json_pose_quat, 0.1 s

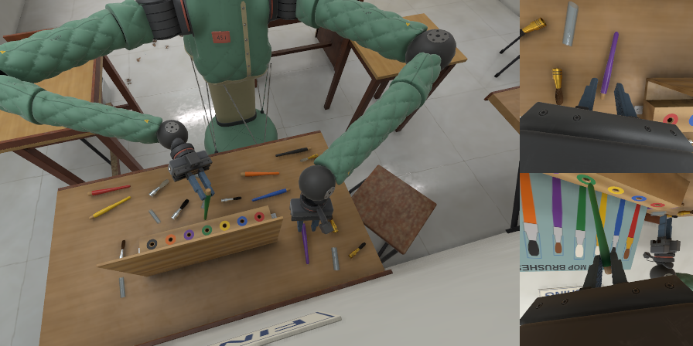R 742 -204 169, 94 30 -18, -35 86 -37, 16. L 878 63 56, 27 -5 -96, -21 -98 0, 32. Base. Camera 1032 -122 807, -44 11 -89, 25 97 0
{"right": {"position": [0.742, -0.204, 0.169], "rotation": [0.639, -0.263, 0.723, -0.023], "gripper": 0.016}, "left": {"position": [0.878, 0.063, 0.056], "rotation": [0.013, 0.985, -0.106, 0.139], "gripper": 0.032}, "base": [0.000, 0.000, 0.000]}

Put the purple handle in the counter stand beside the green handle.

{"right": {"position": [0.753, -0.210, 0.172], "rotation": [0.627, -0.186, 0.756, -0.024], "gripper": 0.000}}
